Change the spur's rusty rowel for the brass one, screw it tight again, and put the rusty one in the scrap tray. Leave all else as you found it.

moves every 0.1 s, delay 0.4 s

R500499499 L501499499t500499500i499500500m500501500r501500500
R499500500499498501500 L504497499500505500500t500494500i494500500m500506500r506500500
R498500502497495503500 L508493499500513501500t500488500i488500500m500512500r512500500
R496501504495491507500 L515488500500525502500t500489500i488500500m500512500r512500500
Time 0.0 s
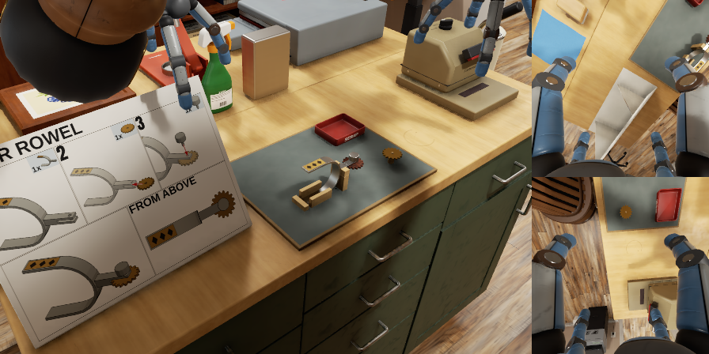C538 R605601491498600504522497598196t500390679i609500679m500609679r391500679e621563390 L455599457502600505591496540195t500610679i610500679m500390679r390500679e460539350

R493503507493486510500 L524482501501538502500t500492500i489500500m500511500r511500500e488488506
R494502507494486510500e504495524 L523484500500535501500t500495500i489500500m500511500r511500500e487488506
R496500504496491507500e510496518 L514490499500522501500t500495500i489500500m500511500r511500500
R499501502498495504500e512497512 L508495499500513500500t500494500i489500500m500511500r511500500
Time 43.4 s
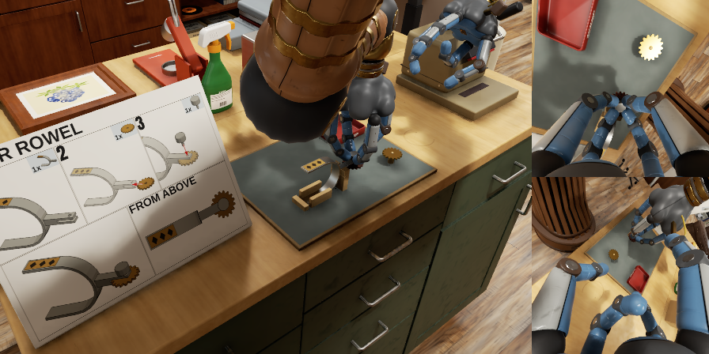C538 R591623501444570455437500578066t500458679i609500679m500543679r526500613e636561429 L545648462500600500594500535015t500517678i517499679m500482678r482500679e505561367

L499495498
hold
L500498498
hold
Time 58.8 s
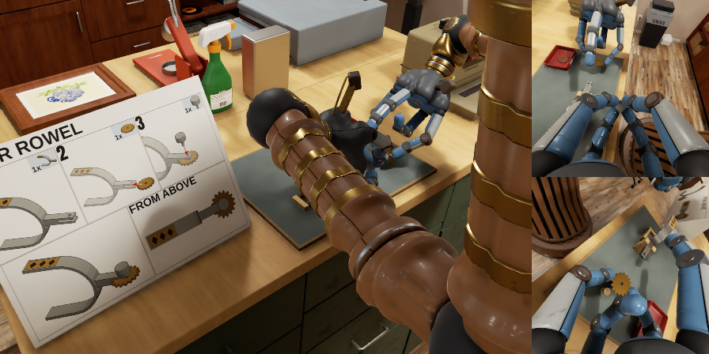C538 R564653475445570454436500576039t500473680i609500679m502531681r526500613e625570411 L543633430559564549577438488015t500518679i517500679m500483678r482500679e538575299

R494499494
hold
hold
hold
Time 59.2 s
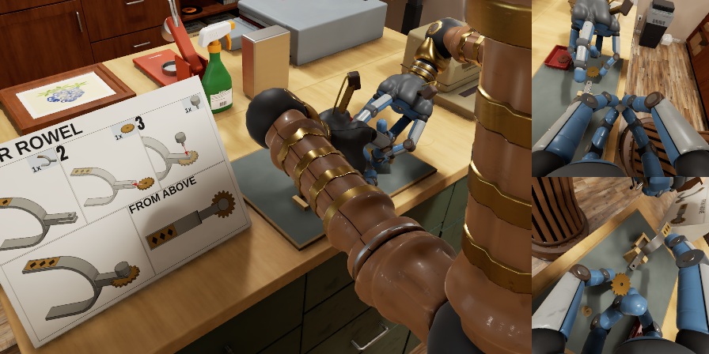C538 R554653469445570453435500576039t500473679i609500679m500531680r526500613e623571407 L543633431559564549577438488015t500518679i517500679m500483678r482500679e538575299

hold
Lt499489494i486502492m501512494
R500499498
hold
hold
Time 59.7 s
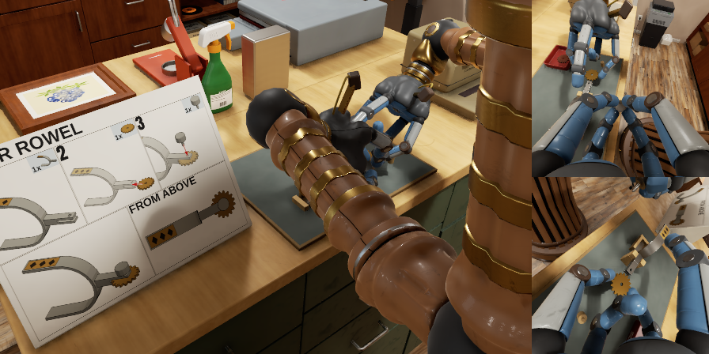C538 R553653468445569453435500576039t500473679i609500679m500531680r526500613e622572406 L543633431559564549577438488015t500518679i517500679m500483678r482500679e538575299

hold
R500500497501500500500
R499500496
R499499496
R498499497
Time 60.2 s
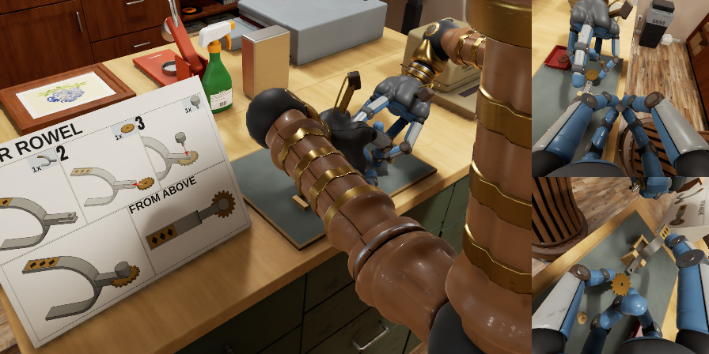C538 R553653468445569453435500576039t500473679i609500679m500531680r526500613e622572406 L543633430559564549577438488015t500518679i517500679m500483678r482500679e538575299

R498499497
R498499497
hold
R498499498
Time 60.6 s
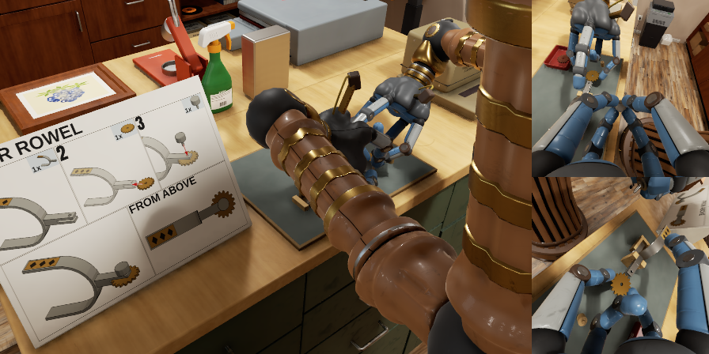C538 R553653467445570454435500576039t500473679i609500679m500531680r526500613e622572405 L543633430559564549577438488015t500518679i517500679m500483678r482500679e538575299

hold
hold
hold
R499499498
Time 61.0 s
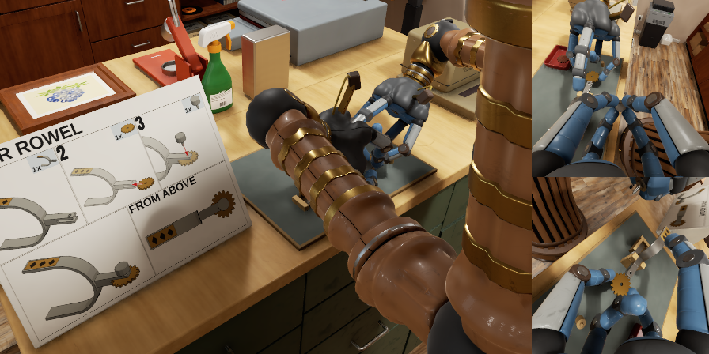C538 R552653467445570454435500576039t500473679i609500679m500531680r526500613e622572405 L543633431559564549577438488015t500518679i517500679m500483678r482500679e538575299

R497499496
R495499495
R494499494
R493499494
R493499494
R495499494
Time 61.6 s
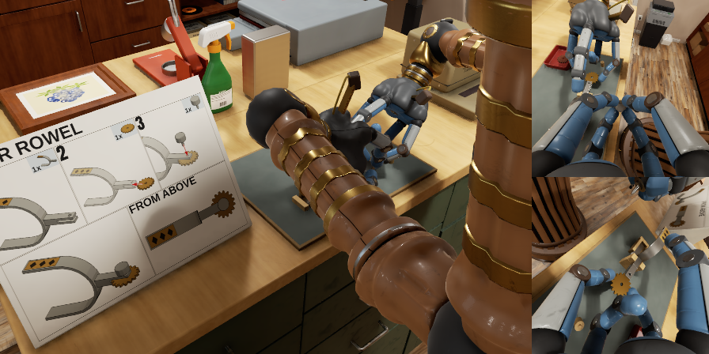C538 R551653466445570454435500576039t500473679i609500679m500531680r526500613e622572404 L543633431559564549577438488015t500518679i517500679m500483678r482500679e538575299

R496499495
R496499496 Lt499489494m499512493
R497499496
hold
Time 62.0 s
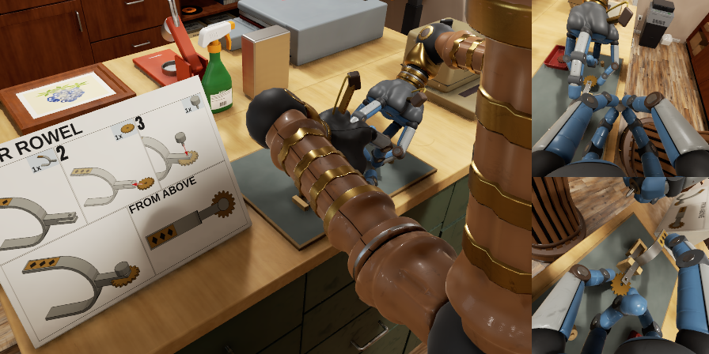C538 R548653464445570454435500576039t500473679i609500679m500531680r526500613e621573403 L543633430559564549577438488015t500518679i517500679m500483678r482500679e538575299

R499499498
hold
hold
hold
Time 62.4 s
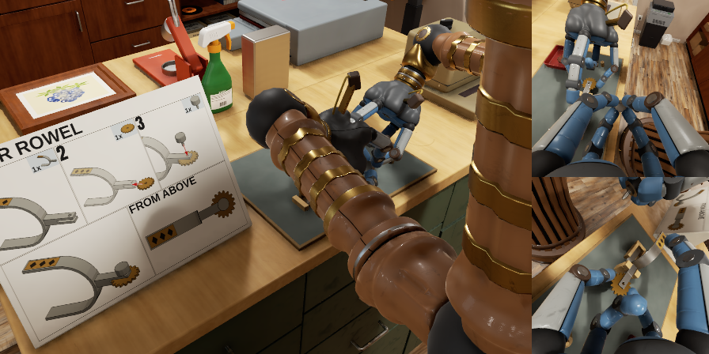C538 R547653463445570454435500576039t500473679i609500679m500531680r526500613e621573402 L543633430559564549577438488015t500518679i517500679m500483678r482500679e538575299

Rt500496499m500503500
hold
Rt500496499
Rt500496499m500503500
Rt500495500m500503500
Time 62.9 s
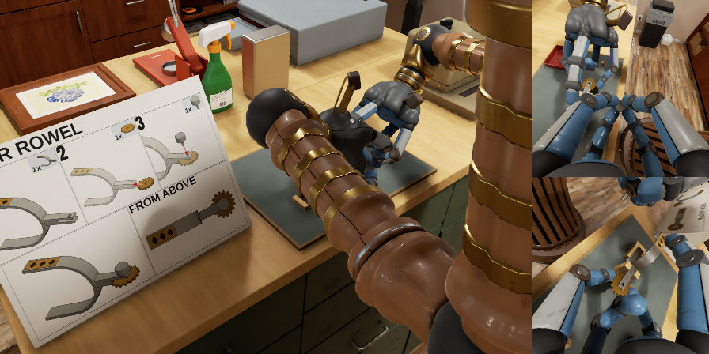C538 R546653462445570454435500576039t500473679i609500679m500531680r526500613e621573402 L543633430559564549577438488015t500518679i517500679m500483678r482500679e538575299

Rt500494501
Rt500493501m500503499
Rt500493501m500503500
Rm500503499
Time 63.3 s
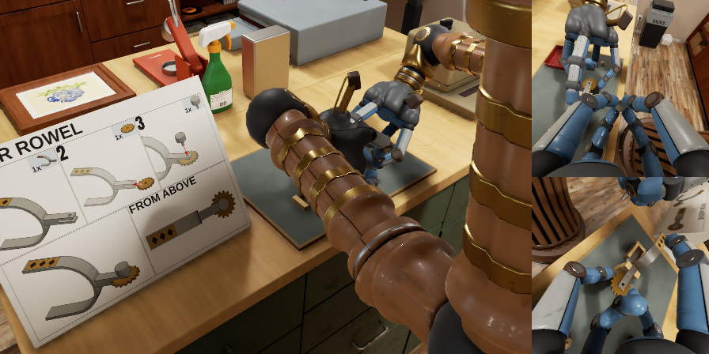C538 R546653462445570454435500576048t500467678i609500679m500535680r526500613e621573402 L543633430559564549577438488015t500518679i517500679m500483678r482500679e538575299

Rt500498500m500503499
Rm500503499
Rm500503500
R501499499 L500499499
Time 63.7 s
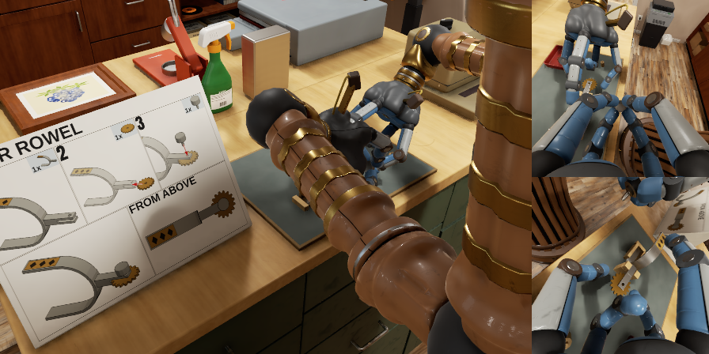C538 R546653462445570454435500576060t500459679i609500679m500538680r526500613e621573402 L543633430559564549577438488015t500518679i517500679m500483678r482500679e538575299

R505494502 L501499502497498501500
R510489507 L501498507493496502500
R517483513 L501497513488494504500
R524478519e509497512 L502498518484491505500
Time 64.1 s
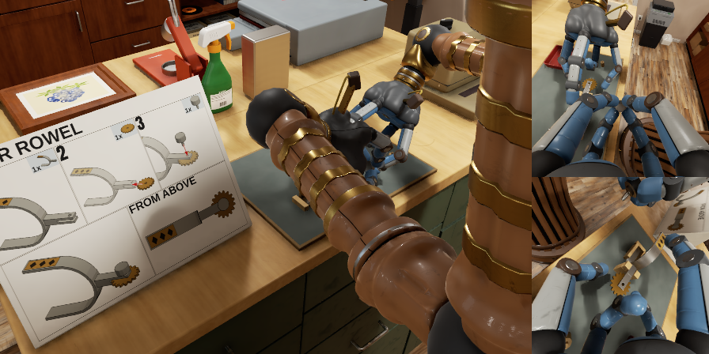C538 R546653462445570454435500576064t500458679i609500679m500541679r526500613e621573402 L543633430559564549577438488015t500518679i517500679m500483678r482500679e538575299

R530477526 L503498523481488507500
R534478530 L502499526479485509500
R533479530 L502499526480484510500t499489494m501512494
R532480529 L502501524482485510500
